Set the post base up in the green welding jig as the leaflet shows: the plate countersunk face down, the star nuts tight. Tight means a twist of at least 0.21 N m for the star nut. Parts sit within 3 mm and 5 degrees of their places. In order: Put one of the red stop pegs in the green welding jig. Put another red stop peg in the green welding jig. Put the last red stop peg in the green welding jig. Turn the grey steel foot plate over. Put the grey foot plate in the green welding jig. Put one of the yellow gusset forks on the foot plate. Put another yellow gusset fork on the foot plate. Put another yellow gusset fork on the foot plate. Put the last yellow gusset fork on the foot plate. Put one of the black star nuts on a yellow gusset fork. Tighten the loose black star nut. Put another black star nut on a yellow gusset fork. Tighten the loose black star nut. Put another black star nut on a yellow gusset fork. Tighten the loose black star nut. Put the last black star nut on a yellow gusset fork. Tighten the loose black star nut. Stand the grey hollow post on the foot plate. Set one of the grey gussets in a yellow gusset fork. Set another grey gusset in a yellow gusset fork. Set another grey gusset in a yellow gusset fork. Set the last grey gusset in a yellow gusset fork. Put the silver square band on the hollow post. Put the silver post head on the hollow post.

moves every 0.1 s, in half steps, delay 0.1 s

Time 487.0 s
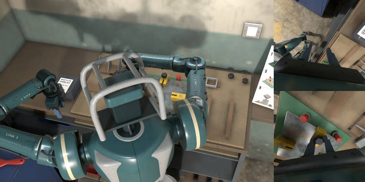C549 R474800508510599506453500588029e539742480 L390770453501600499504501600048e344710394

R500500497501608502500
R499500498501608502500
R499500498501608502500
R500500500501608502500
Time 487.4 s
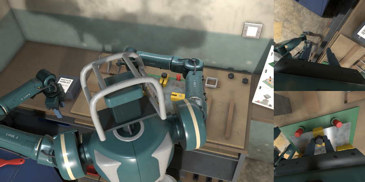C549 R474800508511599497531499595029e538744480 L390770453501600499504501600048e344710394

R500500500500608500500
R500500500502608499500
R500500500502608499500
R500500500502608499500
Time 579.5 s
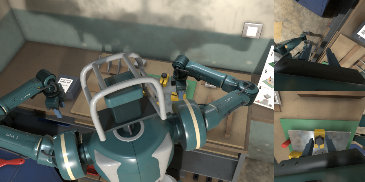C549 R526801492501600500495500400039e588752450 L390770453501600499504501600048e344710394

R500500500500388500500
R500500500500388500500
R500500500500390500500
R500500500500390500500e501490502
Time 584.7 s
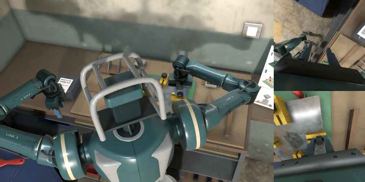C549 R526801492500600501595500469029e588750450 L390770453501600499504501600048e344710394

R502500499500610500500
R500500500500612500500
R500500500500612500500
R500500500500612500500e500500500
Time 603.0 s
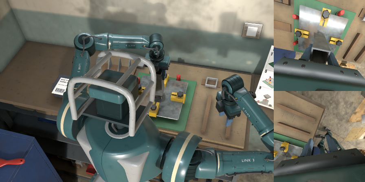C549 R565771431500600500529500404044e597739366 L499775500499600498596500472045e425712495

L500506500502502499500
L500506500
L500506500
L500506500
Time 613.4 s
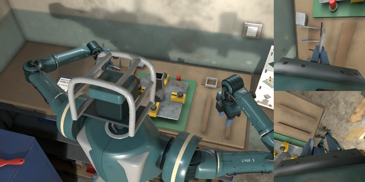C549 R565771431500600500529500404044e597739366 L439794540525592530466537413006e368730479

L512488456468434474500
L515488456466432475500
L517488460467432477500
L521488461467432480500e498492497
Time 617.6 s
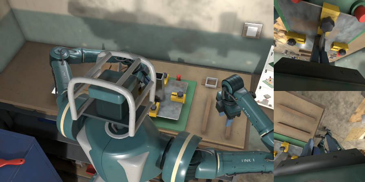C549 R565771431500600500529500404044e597739366 L492794503551585484528501596006e394727494

L500510500
L500512500
L500512500
L500510500
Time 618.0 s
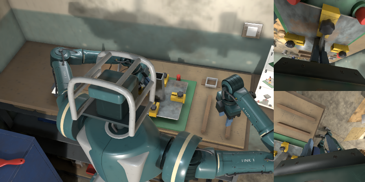C549 R565771431500600500529500404044e597739366 L492797503551585484528501596006e394728494

L498510501
L498510501
L500510500
L499510498
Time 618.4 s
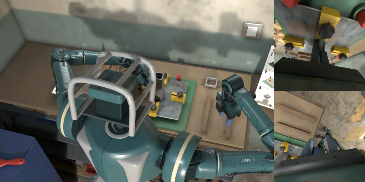C549 R565771431500600500529500404044e597739366 L491799503551585484528501596006e394729494

L499510498
L500510500
L500514500
L500516500
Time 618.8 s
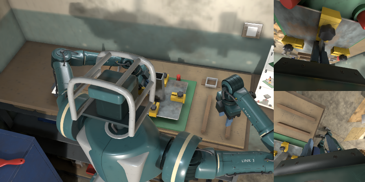C549 R565771430500600500529500404044e597739366 L492800503551585485528500596006e395730494

L501500502
L500500500
hold
hold
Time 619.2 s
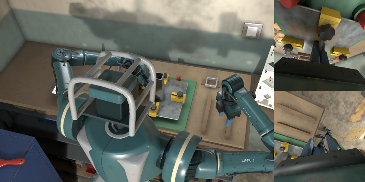C549 R565771431500600500529500404044e597739366 L492800503551585484528501596006e395730494

hold
hold
L500502500500500500518
hold
hold
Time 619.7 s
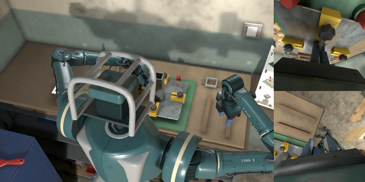C549 R565771431500600500529500404044e597739366 L492800503551585484528501596006e395730494

hold
hold
hold
L500494500
L500476500
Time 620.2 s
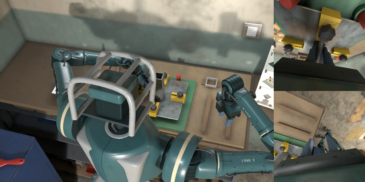C549 R565771431500600500529500404044e597739366 L492801503551585484528501596024e395730494

L498456501503502500500
L492436506510516500500
L483428510520534500500
L474446515530550500500
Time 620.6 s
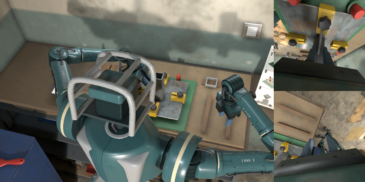C549 R565771431500600500529500404044e597739366 L491792504550585485533497594024e393727494

L468474517537560499500
L466492518540566500500
L466502518540566500500
L468506517540566500500
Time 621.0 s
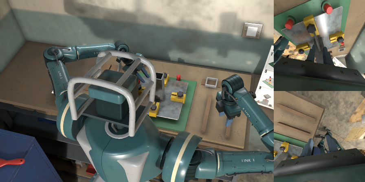C549 R565771431500600500529500404044e597739366 L484784508544589488572473564024e389725492

L466506518540566500500e481502492
L466504518538568501500e484496492
L466504518536568501500
L466506518535568503500
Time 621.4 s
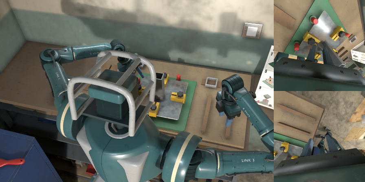C549 R565771431500600500529500404044e597739366 L476785511539592493592462512024e385725490

L466508518535568503500
L467506520534568505500
L467504520532570506500
L470504520533570507500
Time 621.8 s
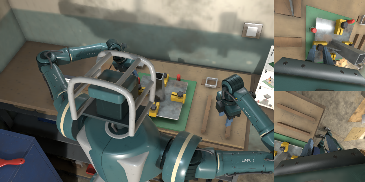C549 R565771431500600500529500404044e597739366 L469787516534594497584468456024e382727489

L473506521532570509500
L477506523530570507500e495496496
L479506526529570508500
L483504530528570511500
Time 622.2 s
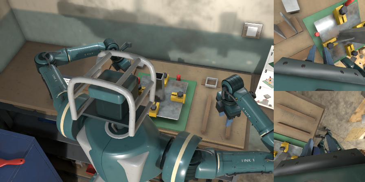C549 R565771431500600500529500404044e597739366 L463788520530596503550487415024e380727488

L487506532527572512500
L493506533527572512500
L497506535525572513500
L498504537524572515500
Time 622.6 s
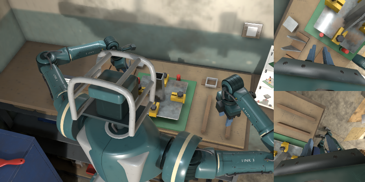C549 R565771431500600500529500404044e597739366 L461789526525597507506506400024e381727488

L499504538524572515500
L499504538524572515500e520496510
L499506538522572516500e523492510
L499504538520572517500
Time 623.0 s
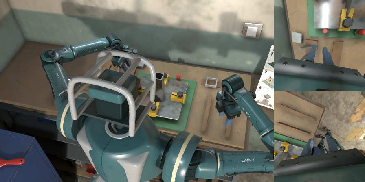C549 R565771431500600500529500404044e597739366 L460790535519597513447521418024e385727491

L499504538520572520500
L499506538519572521500
L499506538517572522500
L498506537516572521500
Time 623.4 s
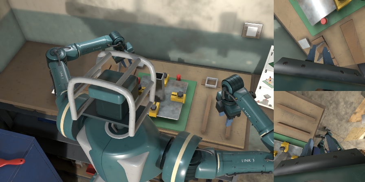C549 R565771431500600500529500404044e597739366 L460791543514598517414520454024e391727493

L499506536516572521500
L498512537517570522500
L501520534516564521500
L501530524511544514500
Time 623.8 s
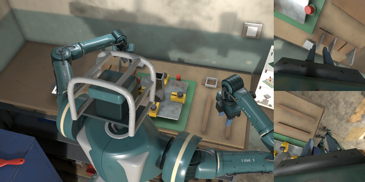C549 R565771431500600500529500404044e597739366 L460793551509597522401508506024e395728495

L500534513505524506500
L498522504
L498506501501502502500
hold
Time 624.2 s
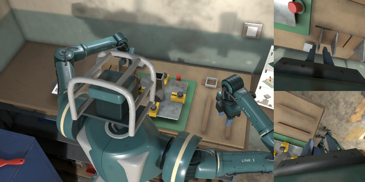C549 R565771431500600500529500404044e597739366 L460799554508596525404500528024e398730495

hold
L502516499500500497500e500500500
L503532500
L502542499
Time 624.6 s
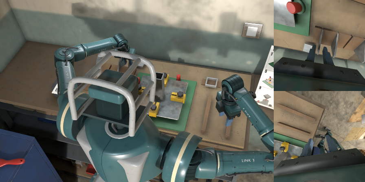C549 R565771431500600500529500404044e597739366 L460801554508596526404501529024e398730495

L502546499
L502540499
L500530500
L500514500
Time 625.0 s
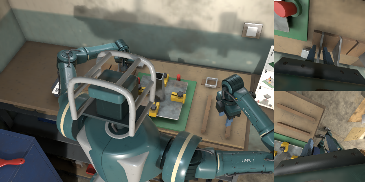C549 R565771431500600500529500404044e597739366 L461810554508596526404501529024e399734496

hold
hold
hold
hold
L500500500500500500476
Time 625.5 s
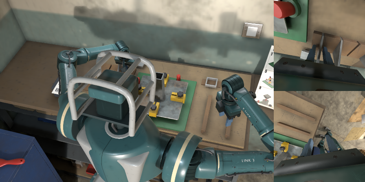C549 R565771431500600500529500404044e597739366 L461811554508596526404501529024e400735496

hold
hold
hold
hold
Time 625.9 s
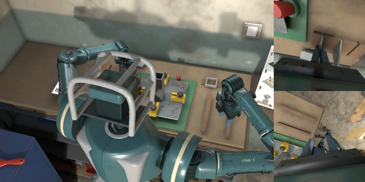C549 R565771431500600500529500404044e597739366 L460811554508596526404501528006e400735496

hold
L500496500
L502480499
L503460498499494498500
L516444488495472496500
L530442477491446494500
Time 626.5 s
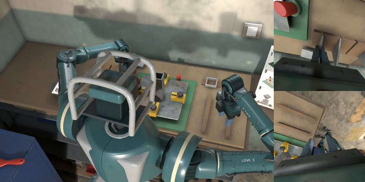C549 R565771431500600500529500404044e597739366 L460807554508596526404500527006e399733496

L537452469488430494500
L536466468487426492500
L534476469487426492500e536482505
L534480469487426492500
